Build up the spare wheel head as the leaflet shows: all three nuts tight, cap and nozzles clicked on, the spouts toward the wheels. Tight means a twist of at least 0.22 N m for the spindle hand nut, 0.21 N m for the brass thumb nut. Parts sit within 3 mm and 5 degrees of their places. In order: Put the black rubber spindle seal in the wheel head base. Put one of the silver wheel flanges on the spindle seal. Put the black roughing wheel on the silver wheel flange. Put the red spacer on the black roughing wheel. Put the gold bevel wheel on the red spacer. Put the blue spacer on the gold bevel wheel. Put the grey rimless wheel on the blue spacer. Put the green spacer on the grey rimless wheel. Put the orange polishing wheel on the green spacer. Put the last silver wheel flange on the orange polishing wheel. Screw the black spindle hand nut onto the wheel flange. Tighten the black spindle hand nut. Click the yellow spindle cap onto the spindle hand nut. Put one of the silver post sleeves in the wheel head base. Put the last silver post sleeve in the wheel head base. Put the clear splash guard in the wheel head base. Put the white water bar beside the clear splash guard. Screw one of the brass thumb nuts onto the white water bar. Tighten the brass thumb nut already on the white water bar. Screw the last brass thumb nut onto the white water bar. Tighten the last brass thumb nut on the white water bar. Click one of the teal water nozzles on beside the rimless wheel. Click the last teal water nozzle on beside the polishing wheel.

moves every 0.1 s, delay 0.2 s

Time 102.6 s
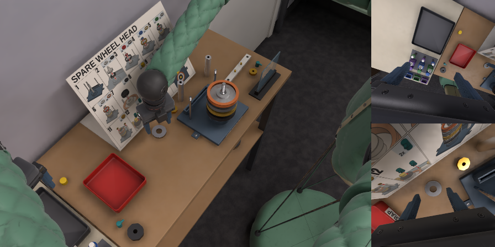C558 R471751407500600500585500553065e546662504 L414682313500600500547500588110e506593229

R501499501500500501496
hold
hold
hold
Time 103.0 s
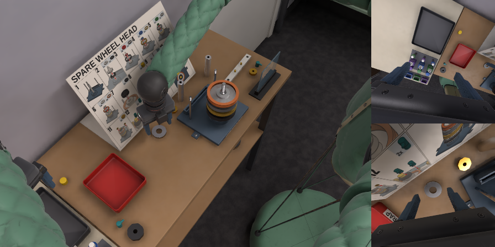C558 R471752407500600500585500553067e546663504 L414681313500600500547500588110e506593229

hold
R501501500
R501506499
R502512499
R502515500
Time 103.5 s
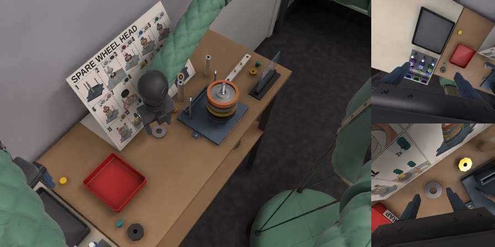C558 R471753407500600500585500553064e546663504 L414681313500600500547500588110e506593229

R501512500
R501507500500500500460
R502503500500500500460
R502501500500500500460
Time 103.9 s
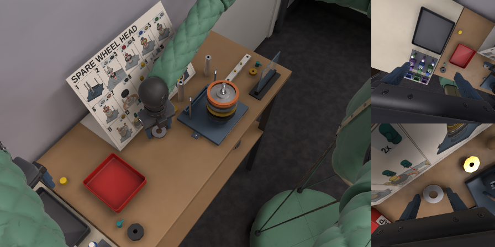C558 R471759407500600500585500553064e546667503 L414682313500600500547500588110e506593229

R502500500500500500490
R502500500500500500490
R502500500500500500490
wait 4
R502496500
R502490500
R505479500
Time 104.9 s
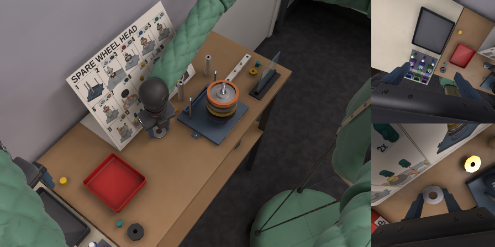C558 R471759407500600500585500553048e546667503 L414681313500600500547500588110e506593229

R510469499
R517459497e500480504
R523453495e502476507
R529450494e504475509
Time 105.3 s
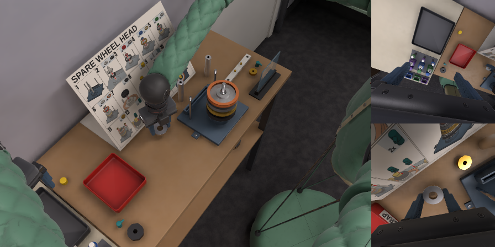C558 R473752406500600500585500553048e547663505 L414682313500600500547500588110e506593229

R533448494e505477509
R535448497e507475510
R538452501e510476513 Le492499509
R540457507e515480518
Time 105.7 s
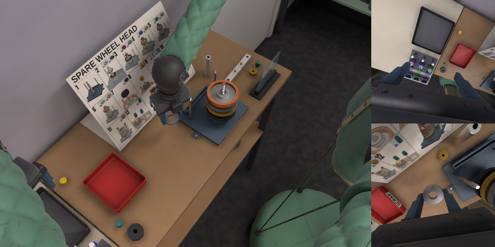C558 R485731404499600500585501553048e550651510 L415681313500600500547500588110e506593229

R544463514e521483522 Le493499509
R545470521e526486525
R547476527e533489530
R544483529e534492528
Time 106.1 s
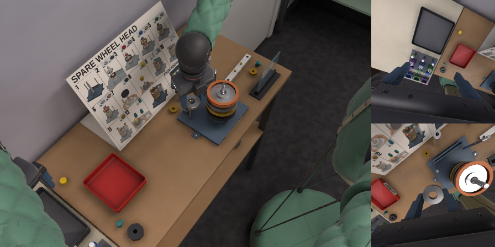C558 R501713406499600500585501553048e558640519 L414681313500600500547500588110e506592229

R537491525e530498524
R526496518e521501516
R516502511e511504508
R508504505
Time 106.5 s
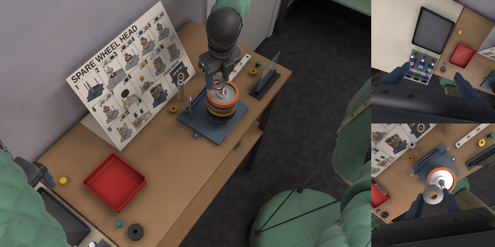C558 R519705418499600500585501553048e573636531 L415681313500600500547500588110e506592229

R503503502
hold
hold
hold
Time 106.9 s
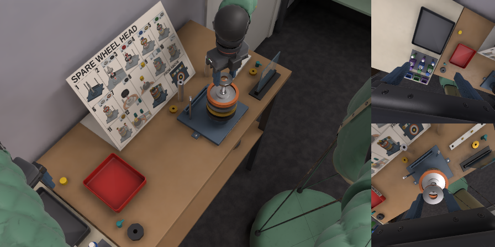C558 R523707421500600500585500553048e576637534 L414682313500600500547500588110e506592230

hold
hold
hold
R502499500
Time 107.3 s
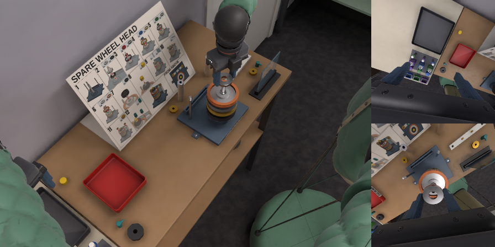C558 R523707421500600500585500553048e576637534 L415681313500600500547500588110e506592229

hold
R502499500
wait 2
R501500500
R502502500
R502505500
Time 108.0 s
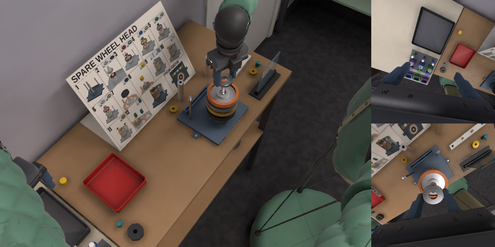C558 R524707421500600500585500553048e576637534 L414681313500600500547500588110e506592229

R502508500499500500500
R502511501
R502513501
R502515500
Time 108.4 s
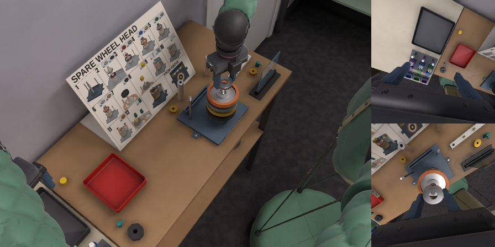C558 R524711421500600499585500553048e576639534 L414682313500600500547500588110e506592230

R501516500
R501514500
R502512500e497508498
R502508501e496504499
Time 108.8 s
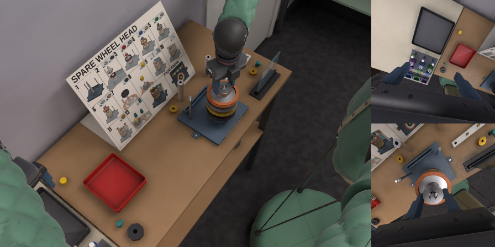C558 R524718421500600499585500553048e576644534 L414681313500600500547500588110e506592229

R501504501500500500515
R501501500500500500508
hold
R502499500
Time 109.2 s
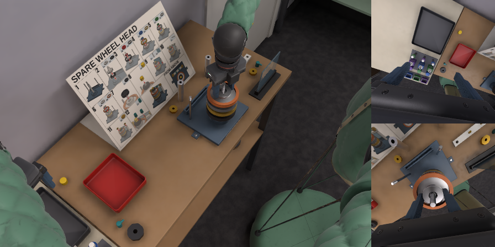C558 R524722421500600499585500553056e576645534 L414681313500600500547500588110e506593229

hold
hold
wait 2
R502492501
R502485500
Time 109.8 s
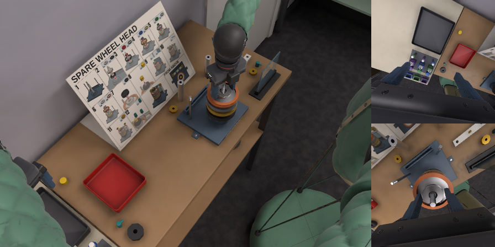C558 R524722421500600500585500553056e576646534 L414681313500600500547500588110e506593229

R502477495500497500500
R503472489500493500500
R504477481500487500500
R505486473500481500500
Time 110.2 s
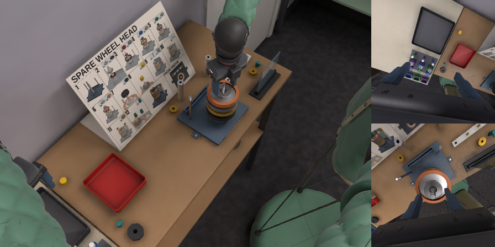C558 R524714419500600500583500556056e575643534 L415681313500600500547500588110e506593229

R503496464500474500500e468497475
R500505457500468500500
R494511454500465500500
R488514454499464500504
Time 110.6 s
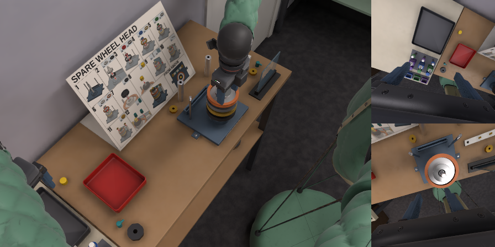C558 R525710406501600500560500580056e566639526 L414681313500600500547500588110e506592229

R481514454499463500500
R476515454500462501500e462509455
R473516454500462501497e464507452
R471516454499461501500
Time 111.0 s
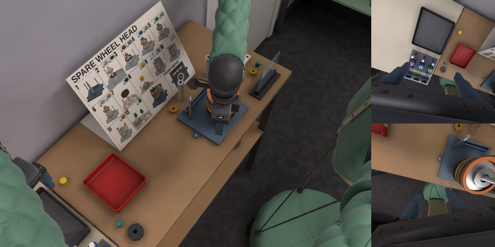C558 R518717385501600500509500600060e549643509 L414682313500600500547500588110e506592230

R470516455499461501500
R470516457499462501500
R468516457499461500500
R466516459500462501500
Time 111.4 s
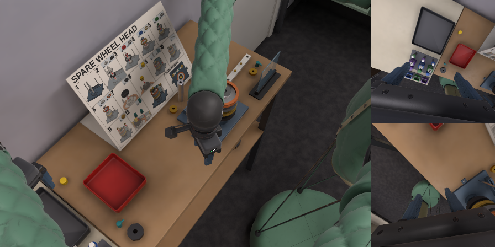C558 R505725365501600500452500588057e535646488 L414681313500600500547500588110e506592230

R463516460500461501500
R462516463499462501505
R460515464499462501500
R458515466499461501500
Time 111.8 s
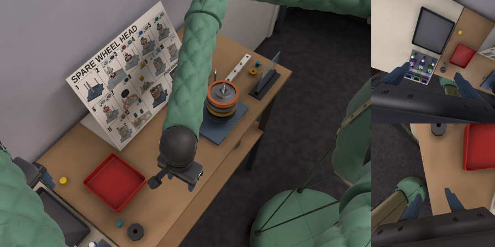C558 R490732347501600501412501547057e525650467 L414682313500600500547500588110e506592230

R457515467499461501497
R459516468499463501500
R463517471500467501500
R470516477500473501500
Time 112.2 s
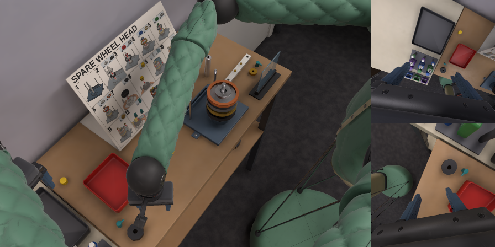C558 R471740331501600500401501490062e521655447 L414681313500600500547500588110e506592230

R480516485499481501500
R488515492499489502500
R495512498500495502500
R499507501
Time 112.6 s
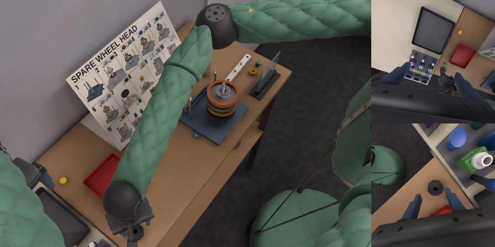C558 R460748321501600500411501455059e519661430 L414682312500600500547500588110e506592230

R501502501
hold
R501499500
hold
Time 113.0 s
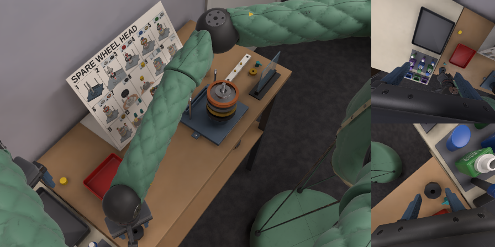C558 R459751321500600501412500453059e519663428 L415681313500600500547500588110e506592230

hold
R502501501
R502505501499500500500
R502511501
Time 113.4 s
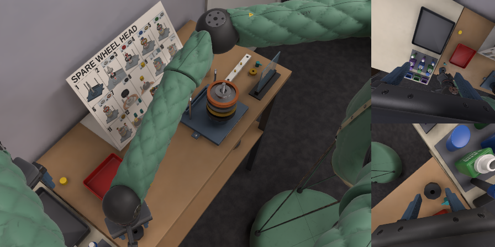C558 R458751321500600501412500453059e519663428 L414681313500600500547500588110e506592230

R502515501
R502513501
R502508501500500500460
R501503501500500500460
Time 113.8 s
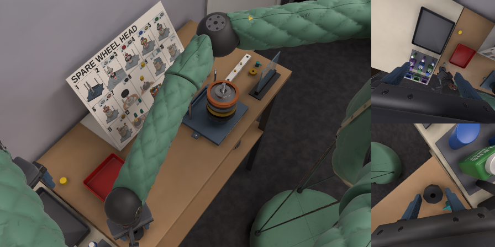C558 R459757321500600500412500453059e520666428 L414681313500600500547500588110e506592230

R501500500500500500460
R501499500500500500490
R502499500500500500490
R502499501500500500490
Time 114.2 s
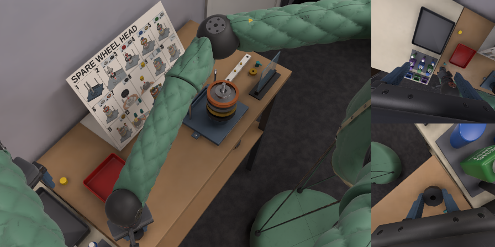C558 R459759321500600500412500453043e520668427 L415681313500600500547500588110e506592230

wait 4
R501494500
R502489501
R505482506500497500500
R510476514500493500500
